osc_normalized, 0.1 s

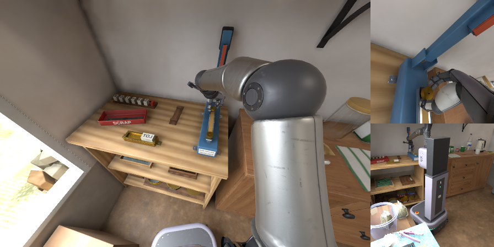R 591 -208 898, 0 0 -100, 47 -88 0, 33, tips 13 16 104, 21 62 106, 6 62 105, -9 34 50. Base. Head -7 46. Camera 131 -11 1283, 69 -8 -72, -12 -99 0

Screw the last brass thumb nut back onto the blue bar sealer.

[0.001, 0.003, -0.001, -0.002, 0.002, 0.327, 0.15, 0.000, 0.000, 0.000, 0.000, 0.000, 0.000, -0.007, 0.000, 0.000, -0.005, -0.001, 0.014, 0.000, 0.000, 0.000, 0.000, 0.000]
